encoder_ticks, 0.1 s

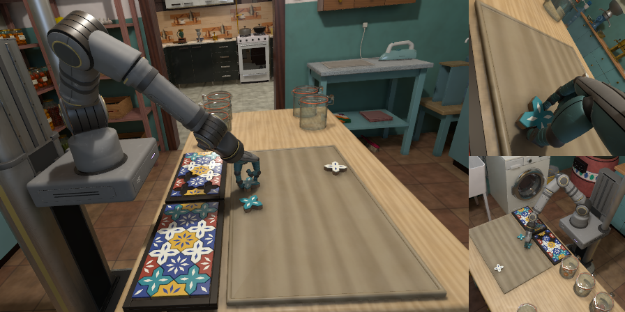R joints 56 42 42 113 22 16 -83, 493 -53 806, 1 0 -100, 82 58 1, 23, tips 13 14 105, 13 63 106, 5 37 62. Torso joints 507. Base. Camera 491 -727 1223, -4 90 -44, 100 1 -8
2688,2521,2527,3330,2300,2227,1109,23,13,14,105,13,63,106,5,37,62,507,0,0,2048

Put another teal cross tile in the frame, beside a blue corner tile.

2688,2521,2527,3330,2300,2227,1109,17,13,19,105,12,57,106,5,37,62,507,0,0,2048
